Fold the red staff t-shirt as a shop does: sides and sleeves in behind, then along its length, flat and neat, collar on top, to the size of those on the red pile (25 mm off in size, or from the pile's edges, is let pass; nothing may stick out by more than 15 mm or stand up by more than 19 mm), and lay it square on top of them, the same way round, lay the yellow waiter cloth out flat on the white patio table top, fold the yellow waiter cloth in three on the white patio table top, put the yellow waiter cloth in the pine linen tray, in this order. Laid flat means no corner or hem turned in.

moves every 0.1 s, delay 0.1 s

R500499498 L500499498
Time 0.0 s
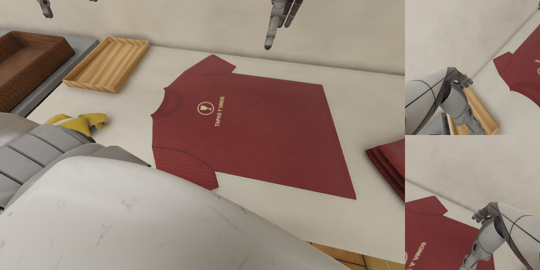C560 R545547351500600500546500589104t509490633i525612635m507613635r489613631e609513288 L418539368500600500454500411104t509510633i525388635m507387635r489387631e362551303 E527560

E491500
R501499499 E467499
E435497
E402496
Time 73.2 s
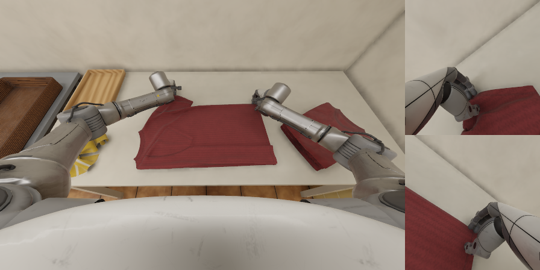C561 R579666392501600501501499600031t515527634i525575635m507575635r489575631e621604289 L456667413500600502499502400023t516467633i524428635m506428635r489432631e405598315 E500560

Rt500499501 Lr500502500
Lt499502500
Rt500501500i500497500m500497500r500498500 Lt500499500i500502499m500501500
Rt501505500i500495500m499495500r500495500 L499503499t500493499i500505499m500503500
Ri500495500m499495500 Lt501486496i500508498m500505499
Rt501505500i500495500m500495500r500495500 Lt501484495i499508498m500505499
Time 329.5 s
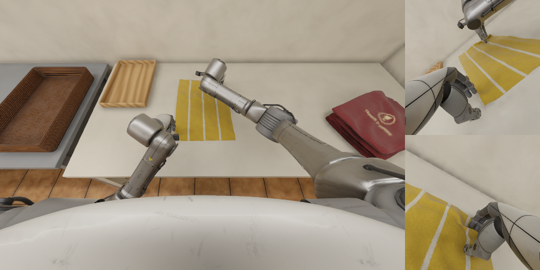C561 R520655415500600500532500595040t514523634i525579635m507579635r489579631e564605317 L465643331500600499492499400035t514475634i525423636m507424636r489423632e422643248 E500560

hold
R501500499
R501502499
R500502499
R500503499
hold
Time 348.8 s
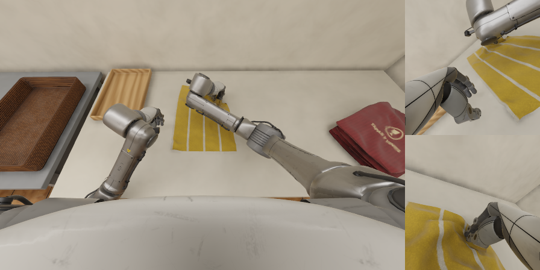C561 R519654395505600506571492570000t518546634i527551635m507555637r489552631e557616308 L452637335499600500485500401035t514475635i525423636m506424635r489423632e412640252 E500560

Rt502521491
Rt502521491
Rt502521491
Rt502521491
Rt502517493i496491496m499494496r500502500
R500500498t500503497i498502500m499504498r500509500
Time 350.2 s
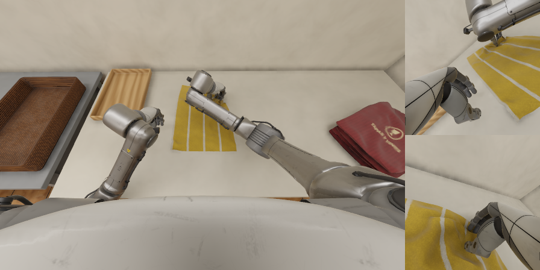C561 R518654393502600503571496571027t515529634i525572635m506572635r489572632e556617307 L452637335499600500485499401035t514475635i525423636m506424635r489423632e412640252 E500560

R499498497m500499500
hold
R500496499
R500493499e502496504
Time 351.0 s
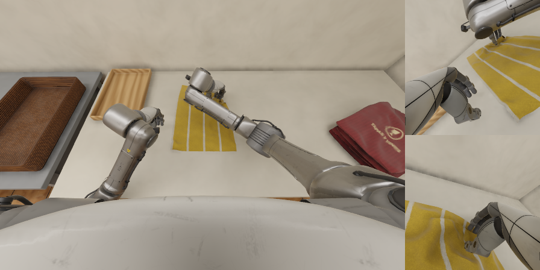C561 R517650392502600503571496571026t515530634i525572635m506571635r489572632e557616308 L452637335499600500485499401035t514475635i525423636m506424635r489423632e412640252 E500560

hold
hold
hold
R501495500500498500500
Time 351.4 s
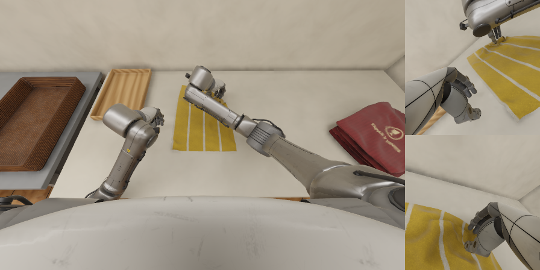C561 R517649393502600503571496571026t515530634i525572635m506571635r489572632e557615309 L452637335499600500485499401035t514475635i525423636m506424635r489423632e412640252 E500560

R502492500500495500500
R505488501500492500500
R507486502500489500500
R509487502500487500500
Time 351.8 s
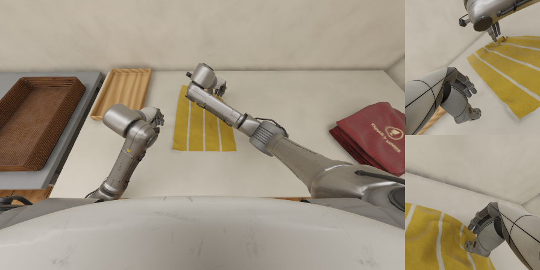C561 R519644393503600503562496578026t515530634i525572635m506571635r489572632e561615309 L452637335499600500485500401035t514475635i525423636m506424635r489423632e412640252 E500560

R510490501500486501500
R512492500500487501500
R513493500500487500500
R514494500499487500500e526496500
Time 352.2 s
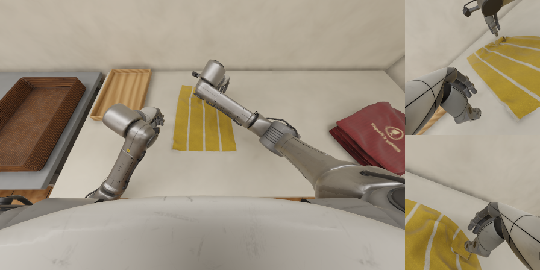C561 R523641394502600503545496589026t515530634i525572635m506571635r489572632e571615308 L452637335499600500485499401035t514475635i525423636m506424635r489423632e412640252 E500560

R514494500499487501500
R516494500500487501500
R517495500500487501500
R516497500499488500500 L500499499
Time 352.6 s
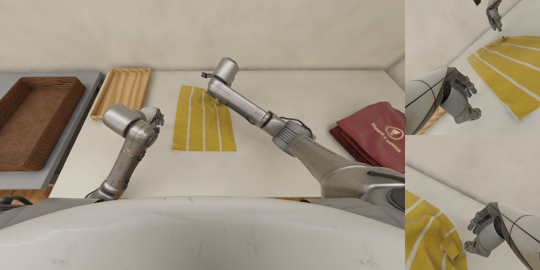C561 R529639395501600503526497597026t515530634i525572635m506571635r489572632e582613307 L452637335499600500485500401035t514475635i525423636m506424635r489423632e412640253 E500560

R514498500499490500500
R510498499500493501500
R506499499500496501500
R503499499
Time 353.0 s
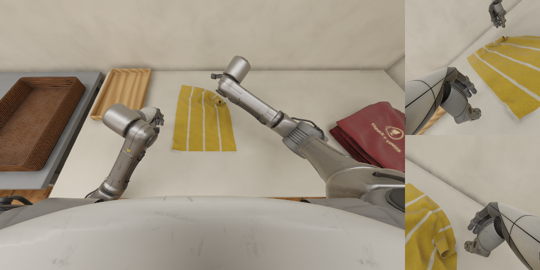C561 R534639395500600502515498599026t515530634i525572635m506571635r489572632e589612306 L452637335499600500485499401035t514475635i525423636m506424635r489423632e412640253 E500560

hold
hold
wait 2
R499499500500501500500t500502500i500498500m500499500r500498500
R498499501499502500500t501505500i500495500m500496500r500494500
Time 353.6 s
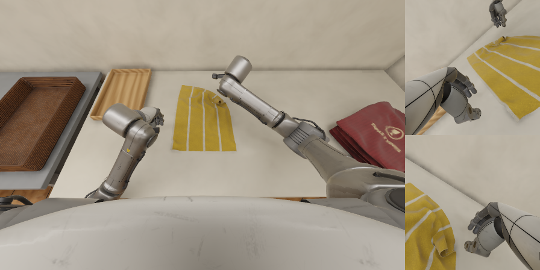C561 R534638395500600502515498599025t515530634i525572635m506571635r489572632e588612306 L452637335499600500485499401035t514475635i525423636m506424635r489423632e412640253 E500560

R495500503498505500500m500496500
R493500505497508500500t501505500i500495500m500496500r500494500
R491500507497510500500t501504500i500496500m500496500
R490501507497511500500t500505499i500497499m500499500
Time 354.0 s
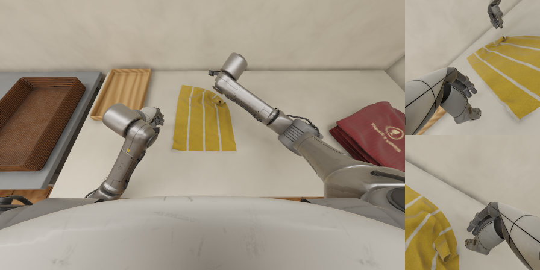C561 R531639397499600497526503597014t516536634i525565636m506566635r489565632e582611309 L452637335499600500485499401035t514475635i525423636m506424635r489423632e412640253 E500560

R491501506498512501500t500501500i500499500
R491502505498512501500t500501500i500498500m500499500
R491503504498512501500t500507498i500495499m500497499
R492504504499512500500t500500501i500499500m500498500
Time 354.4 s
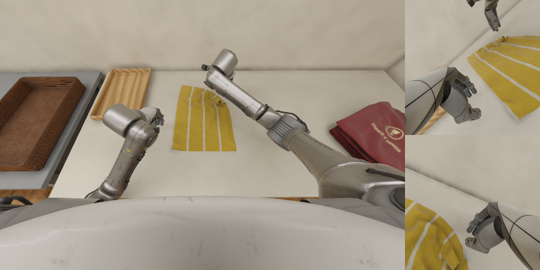C561 R527640400497600494543507590008t517539634i525562635m506565635r489564632e572610313 L452637335499600500485500401035t514475635i525423636m506424635r489423632e412640253 E500560

R493504503499512500500i500501500
R492504502499512500500t499496501
R493505500500512500500e483495505
R493506499500512500500
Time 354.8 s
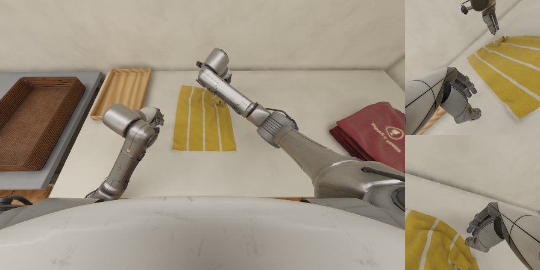C561 R524643401495600493559508580010t516538634i525563635m506564635r489564632e564609314 L452637335499600500485499401035t514475635i525423636m506424635r489423632e412640252 E500560

R494507499500512500500
R495508499500512500500
R496511498500512500500
R495514498500510500500
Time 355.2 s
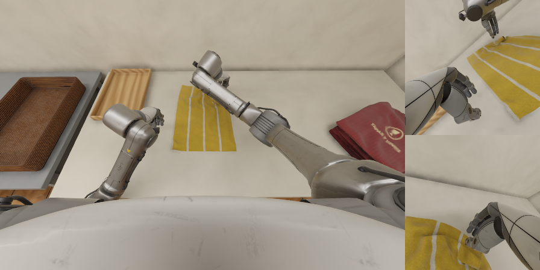C561 R521647401494600493573509568010t516537634i525563635m506564635r489564632e557608315 L452637335499600500485499401035t514475635i525423636m506424635r489423632e412640252 E500560

R497515498501506500500
R498513498
R499510498
R500506498500500500500
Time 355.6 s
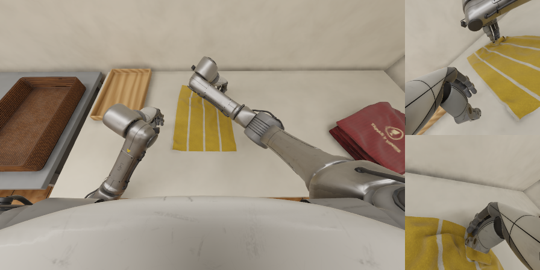C561 R520653401494600494576509564010t516537634i525563635m506564635r489564632e554610314 L452637335499600500485500401035t514475635i525423636m506424635r489423632e412640252 E500560

hold
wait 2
R501500499
R500501499
R500501499
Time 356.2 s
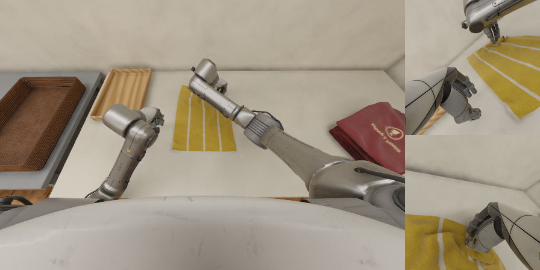C561 R520654401494600494576509564010t516537634i525563635m506564635r489564632e553610313 L452637335499600500485500401035t514475635i525423636m506424635r489423632e412640252 E500560

R500501499
R501501499
R501502499
hold
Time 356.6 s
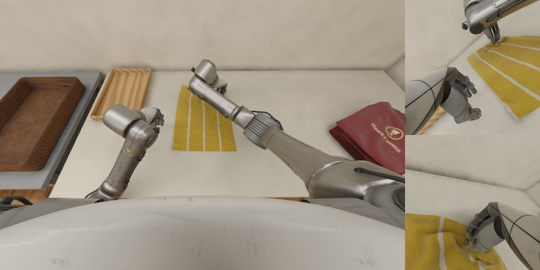C561 R520655401494600495576508564009t516537634i524562635m506563635r489564632e553610313 L452637335499600500485500401035t514475635i525423636m506424635r489423632e412640252 E500560

R500502498i501501501
Ri501502501
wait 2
R501502500499499500500
R502502502499498500500i500503501
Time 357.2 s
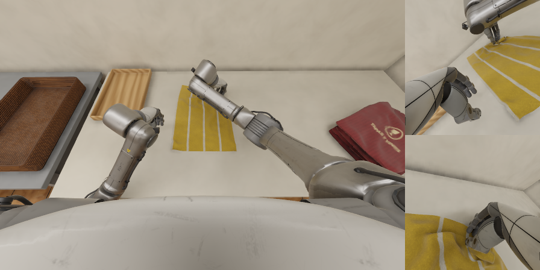C561 R520655401494600494576508564009t516538634i525562635m506564635r489564632e553610314 L452637335499600500485500401035t514475635i525423636m506424635r489423632e412640253 E500560

R502502504500495501500
R503502506500492501500
R505502508500490500500i501505502m500501501
R507502510500488500500i501506502
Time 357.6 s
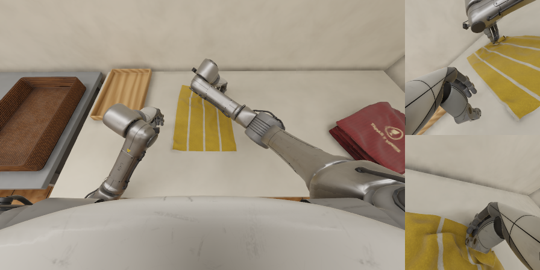C561 R520655404494600494569508572008t516538634i524561635m506563635r489564632e556609315 L452637335499600500485500401035t514475635i525423636m506424635r489423632e412640253 E500560

R507502512500486501500i501507502
R507503513500484501500i501508502
R508503514500484500500
R508503514500484500500i501509502m501503501
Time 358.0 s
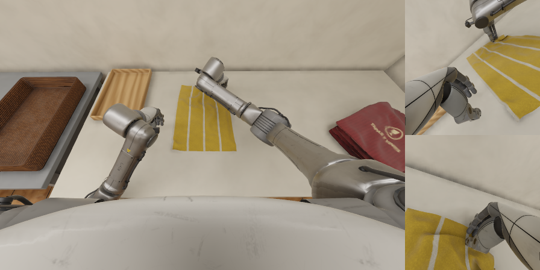C561 R523655410496600492551509586008t516537634i524561635m506562635r489564632e560607316 L452637335499600500485500401035t514475635i525423636m506424635r489423632e412640253 E500560

R509503514500483501500
R509503514500483501500i502509502
R509503513500485500500i502509503m500503502
R509503512500485500500i502509503
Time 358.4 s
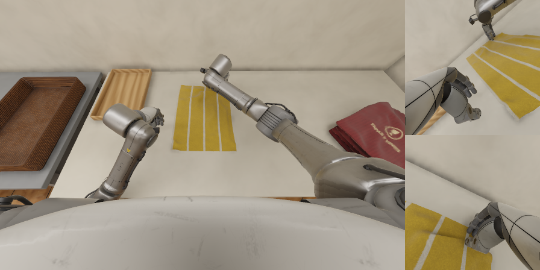C561 R526655416498600491528509595009t516537634i525562635m507563635r489564632e565604319 L452637335499600500485500401035t514475635i525423636m506424635r489423632e412640253 E500560

R508503512500486501500m500503502
R508503511500488501500i501509502
R507503508500490500500m500503501
R506503506500492500500
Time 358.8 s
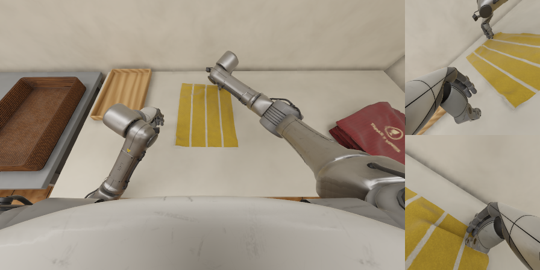C561 R528655421499600491510509599010t516538634i525564635m507564636r489564632e567601321 L452637335499600500485500401035t514475635i525423636m506424635r489423632e412640253 E500560

R504503504500495500500
Ri501507502
Ri501506502
R502503499
hold
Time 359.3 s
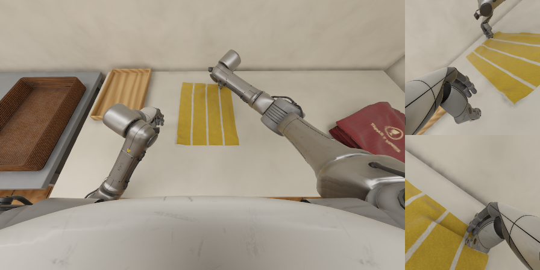C561 R529655422499600492506508599011t516537634i525565636m507565636r489564632e567600321 L452637335499600500485500401035t514475635i525423636m506424635r489423632e412640253 E500560

R501499499500500500500t500499500m499502500r500501500
Rt499495500i500510501m499506500r500505500
R501499499499500500500t499492500i500513500m500507500r500508500
R501494499t499491500i499515499m500507499r500509500
R501487499
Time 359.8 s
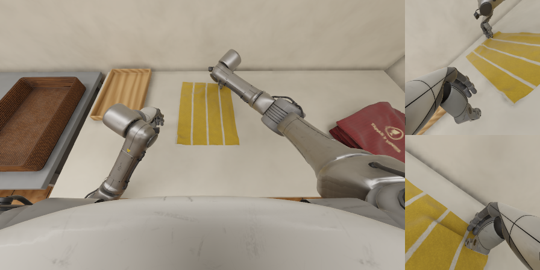C561 R529654422499600491506509599025t515532634i525575636m506571636r489570632e568599321 L452637335499600500485499401035t514475635i525423636m506424635r489423632e412640252 E500560

R503480498i500500499
R504477496501499500500i500493500
R508479493502499500500i500492500
R513483490502499500500
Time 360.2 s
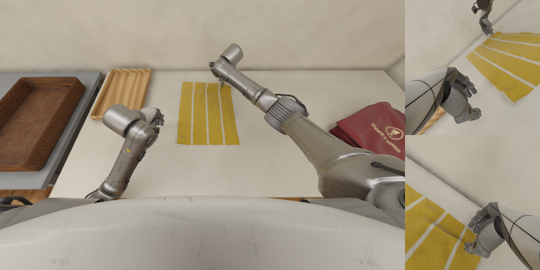C561 R530646421500600492505508600032t515527634i525577636m506574635r489574632e573599320 L452637335499600500485499401035t514475635i525423636m506424635r489423632e412640252 E500560

R515486488503499500500
R517489488503498500500
R518491487503498500500
R518493486503498500500
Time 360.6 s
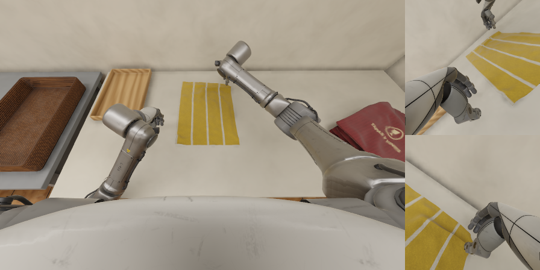C561 R537641416500600497503503600030t515527634i525574636m506574635r489574632e583602316 L452637335499600500485499401035t514475635i525423636m506424635r489423632e412640252 E500560

R517495487503498500500
R516497489503499500500
R512498492502499500500
R507499494501499500500
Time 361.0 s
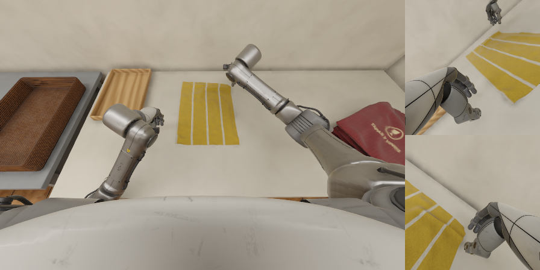C561 R544639412500600502501498600030t515527634i525574636m506574635r489574632e591605311 L452637335499600500485499401035t514475635i525423636m506424635r489423632e412640252 E500560

hold
hold
hold
hold
hold
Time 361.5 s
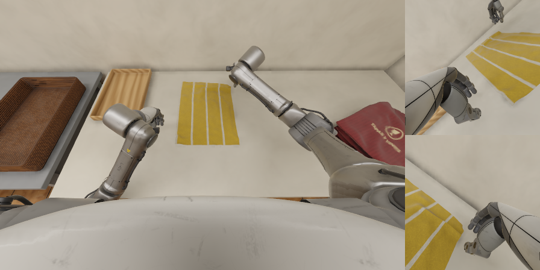C561 R545639411500600502500498600030t515527634i525574636m506574635r489574632e592606310 L452637335499600500485499401035t514475635i525423636m506424635r489423632e412640252 E500560

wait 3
Rt500497500i500503500m501503501r500503500 L501499503t500502500i500499500m500498500r500498500
R499499500t499496500i500504500m501504501r500504500 L502499508
Rr500504500 L504499516501499500500
R499499501m500502500 L505499524
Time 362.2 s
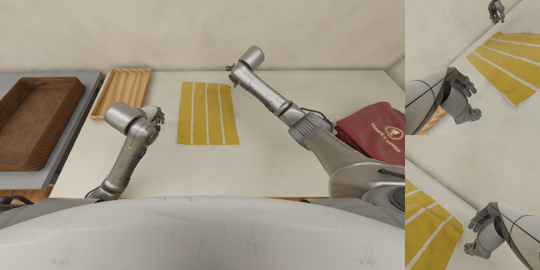C561 R545639411500600502500498600037t514524634i525577636m507578636r489578632e591606310 L453637339499600500486500401038t514477635i525422636m506422635r489421632e413640256 E500560

R498499501 L506499530502499499500
R497499502500501500500 L507500534
R497500502 L508500535
R497500502 L508499535502499500500
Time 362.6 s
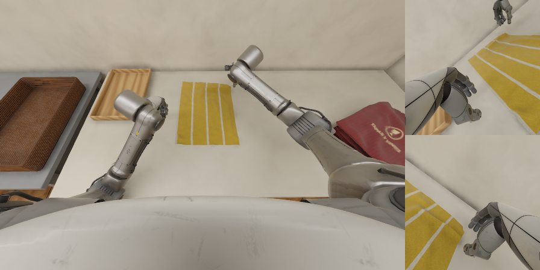C561 R544639412500600502501498600038t514523634i525578636m507578636r489579632e590605311 L456637354500600501487501401039t514477635i525422636m506422635r489421632e416638267 E500560

R497500501 L508499535
R496500501 L508499535502499500500
R496500502500501500500 L507499536
R496500503 L507499536502499499500
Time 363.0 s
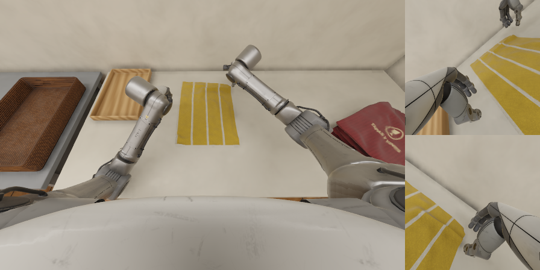C561 R542640414500600502501498600038t514523634i525578636m507578636r489579632e588605312 L459637370500600502488502401039t514477635i525422636m506422635r489421632e420634279 E500560

R496500503 L508499536
R496500502 L508499535501499500500
R496500502500501500500 L508499535501498500500
R496501502 L508500535
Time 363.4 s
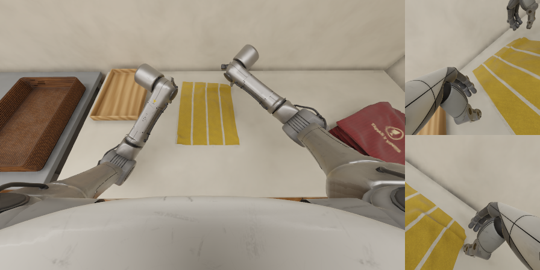C561 R541640415500600502502498600038t514523634i525578636m507578636r489579632e586604313 L463637386501600503490503401039t514477635i525422636m506422635r489421632e424629290 E500560

R495502502500501500500e494496505 L508502535501499500500
R495502503 L507503535501498500500
R495502503500501500500 L507505535501498500500
R495503502499501500500 L508506535501498500500
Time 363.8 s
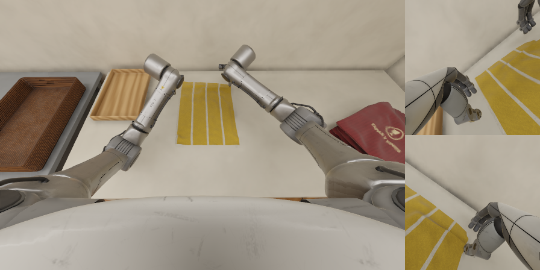C561 R538642417500600502504498600038t514523634i525578636m507579636r489579632e583603314 L466639401501600502492502400039t514477635i525422636m506422635r489421632e430622301 E500560

R494505503499501500500 L508508534e509479525
R493506503500501500500 L508510533501499500500e502475526
R494509503500501500500 L506513533501498500500e507475525
R495512503500501500500 L506516530500498500500e516479521
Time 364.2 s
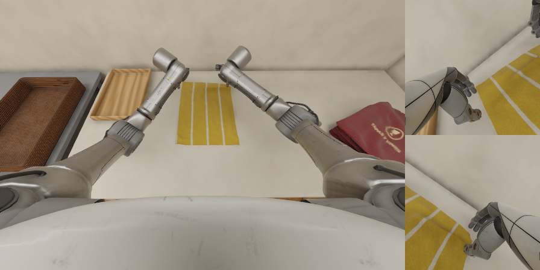C561 R536645418500600500505500600038t514523634i525578636m507579636r489579632e579603316 L470644417500600501495501400039t514477635i525422636m506422635r489421632e433612311 E500560

R495516503 L505520522e517485515
R496519502 L503521513500500500500
R498515500 L501517506
R499509499 L501510502
